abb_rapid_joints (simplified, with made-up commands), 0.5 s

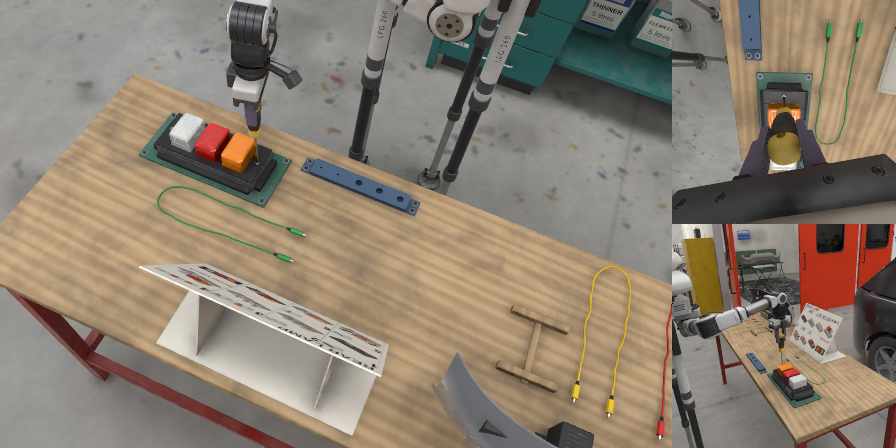R joints 97 104 -79 98 -75 99 -89, 586 -363 221, -1 -1 -100, 100 5 -1, 31. Torso joints 671. Base. Camera 1334 -111 1106, -52 -4 -86, -20 98 8
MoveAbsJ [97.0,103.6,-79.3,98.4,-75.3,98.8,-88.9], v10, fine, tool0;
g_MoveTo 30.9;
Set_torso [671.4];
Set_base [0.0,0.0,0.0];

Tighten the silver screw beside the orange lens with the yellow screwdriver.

MoveAbsJ [97.2,107.6,-83.1,97.8,-71.7,95.2,-30.4], v40, fine, tool0;
g_MoveTo 21.4;
Set_torso [670.5];
